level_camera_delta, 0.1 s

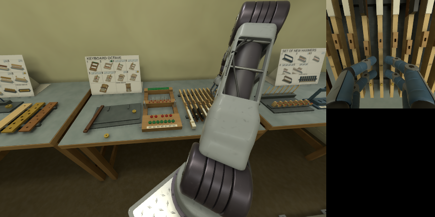R 402 478 683, 0 100 -1, -99 0 -11, 16, tips 18 -16 146, 18 16 147, -18 17 146, -18 -17 146. Base. Head -35 43. Camera 542, 0 68 74, 100 0 0

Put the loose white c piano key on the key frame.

R500509500500500500501i500499500m500500500r500500500 B500500500
